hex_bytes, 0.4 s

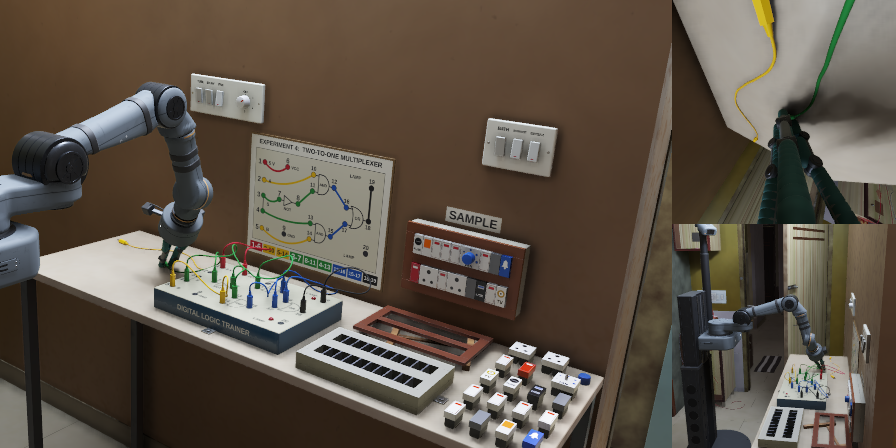R -399 663 1810, -32 78 54, 40 63 -66, 15. Base. Camera 682, 2 28 96, 100 -7 0

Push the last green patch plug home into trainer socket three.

8037456F075E7EF7B7FFF800800800
